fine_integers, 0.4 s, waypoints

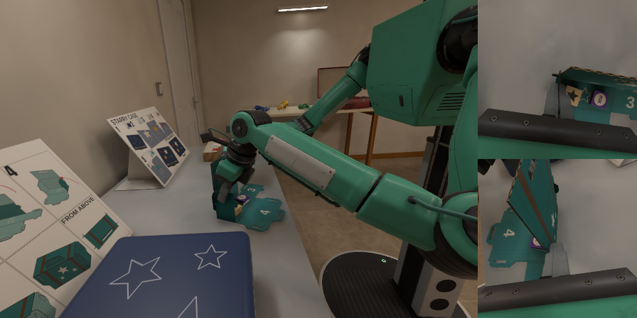R 632 115 56, 14 75 -65, 98 -18 0, 0. L 641 255 75, 40 -14 -91, -32 -95 0, 1. Base. Camera 531 742 357, 12 -93 -34, -99 -11 -6
63210,11533,5565,-18803,-15658,-8733,0,64058,25482,7512,29583,-4874,6582,63,0,0,0

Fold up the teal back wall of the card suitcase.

63193,7006,7133,-19467,-15344,-8670,0,64143,25476,7395,29603,-4700,6558,29,4,1,1
